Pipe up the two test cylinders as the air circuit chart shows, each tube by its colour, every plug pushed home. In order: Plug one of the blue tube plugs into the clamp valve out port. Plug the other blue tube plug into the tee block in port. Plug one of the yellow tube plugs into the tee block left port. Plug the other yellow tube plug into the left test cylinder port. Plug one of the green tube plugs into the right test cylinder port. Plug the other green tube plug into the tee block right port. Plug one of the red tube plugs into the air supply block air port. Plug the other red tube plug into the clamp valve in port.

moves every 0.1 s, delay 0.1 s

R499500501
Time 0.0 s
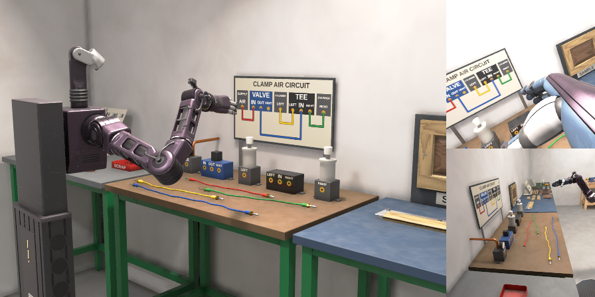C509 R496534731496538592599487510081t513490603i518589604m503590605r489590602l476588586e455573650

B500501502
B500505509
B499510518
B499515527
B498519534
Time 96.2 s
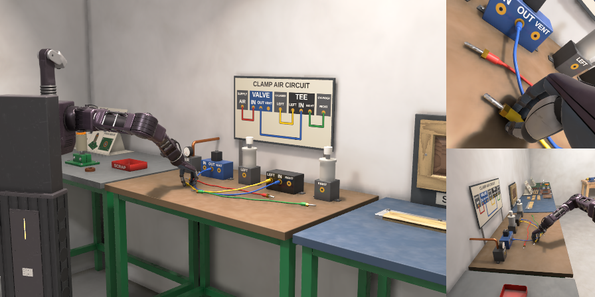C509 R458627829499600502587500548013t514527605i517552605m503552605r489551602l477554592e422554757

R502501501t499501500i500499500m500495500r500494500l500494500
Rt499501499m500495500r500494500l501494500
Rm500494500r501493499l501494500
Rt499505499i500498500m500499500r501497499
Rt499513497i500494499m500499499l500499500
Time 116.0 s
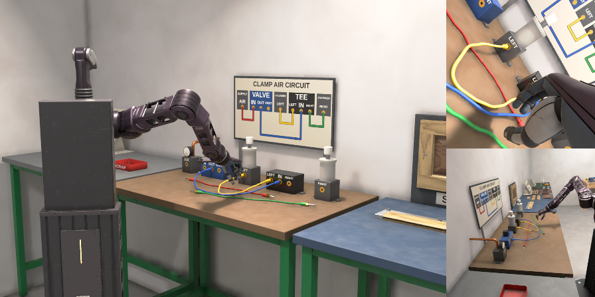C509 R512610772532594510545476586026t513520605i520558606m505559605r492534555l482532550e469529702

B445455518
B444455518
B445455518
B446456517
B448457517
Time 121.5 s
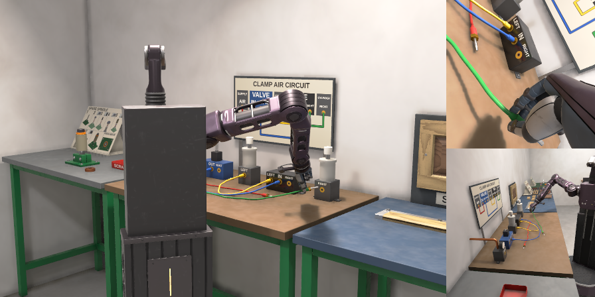C509 R575614749525596511499488599007t512528604i520547606m505549605r492535548l482534543e553528673

R504500503487478502500
R503501503487478501500
R502501503487479501500e503502525
R502502504487479502500
R503503503487479502500
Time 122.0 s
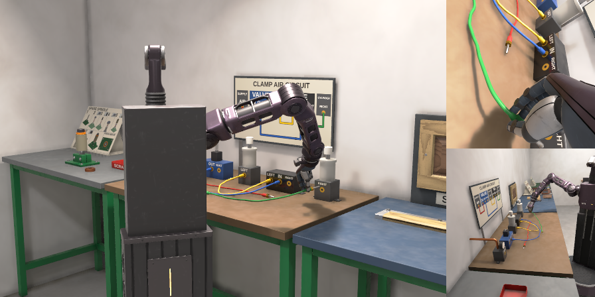C509 R578614750521598497459512591007t512528604i519547606m505548605r492535548l482534543e554524688

R503504503488478501500
R503505504488479501500
R503506504489482501500
R503505503491486501500
R502504502494490501500
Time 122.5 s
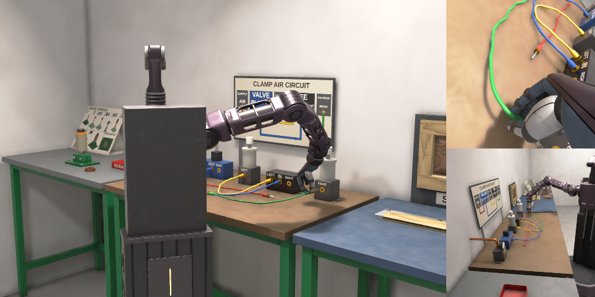C509 R580617751522596483429527565007t513528604i519547606m505548605r492535548l482534543e555530701

R500502501497494500500
hold
R499499500
hold
hold
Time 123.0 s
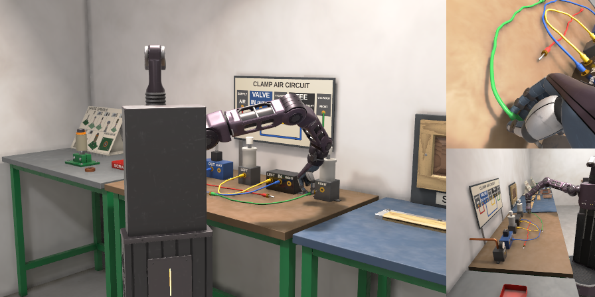C509 R581618751523596481425530559007t513528604i519547606m505548605r492535548l482534543e556533704

R503500505499498501500
R507500510498496502500
R509500512498496502500
R508500511498497501500
R506499508499498501500
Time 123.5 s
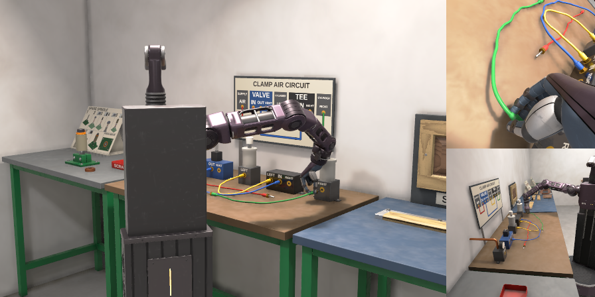C509 R585618755521596480421529554007t513528604i519547606m505548605r492535548l482534543e556539708

R504499505
R504499505
R505499506
R505500507
R505500506
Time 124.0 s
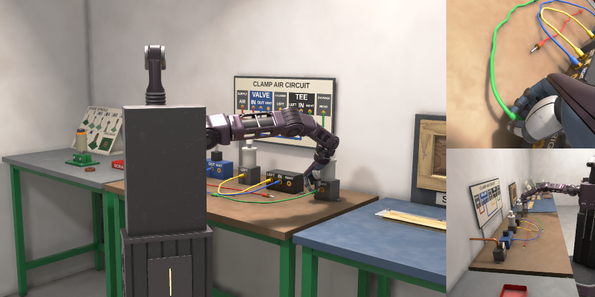C509 R588618758521596480420528553007t513528604i519547606m505548605r492535548l482534543e556545713

R506500506499500500500
R507499506
R506499507
R506498507498500502500
R504498507501498500500
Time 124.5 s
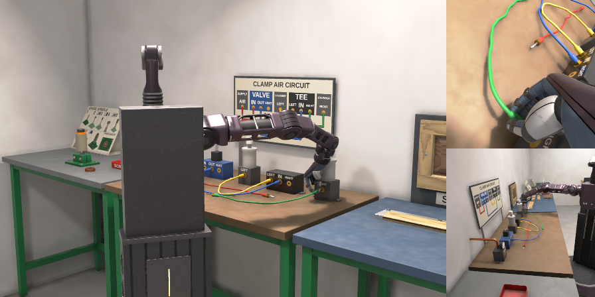C509 R589619759525595483421530554007t514528604i520547606m505548605r492535548l482534543e555549715

R503497505504496498500
R499499502508495496500
R498500500513495493500m500488494r499501500l500501500
R498499499516494491500
R499500499516494490500
